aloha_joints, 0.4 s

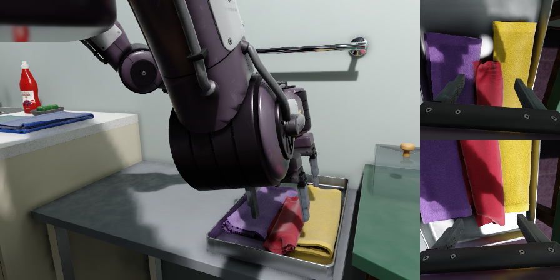R joints 18 0 -36 74 -48 -89 54, 450 -16 797, 9 -14 -99, 46 -87 17, 94. L joints 38 1 -18 43 -45 -64 -95, 605 78 796, 10 -14 -98, 44 -88 17, 88. Torso joints 821. Base. Camera 21 -429 1104, 53 81 -25, 83 -55 -4
[0.665, 0.012, -0.321, 0.743, -0.782, -1.114, -1.658, 0.80, 0.316, 0.008, -0.622, 1.294, -0.835, -1.545, 0.944, 0.86, 0.821, 0.000, 0.000, 0.000]

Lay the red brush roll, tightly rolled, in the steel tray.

[0.675, -0.008, -0.349, 0.730, -0.766, -1.156, -1.642, 0.80, 0.331, -0.023, -0.559, 1.245, -0.852, -1.522, 0.903, 0.86, 0.821, 0.000, 0.000, 0.000]
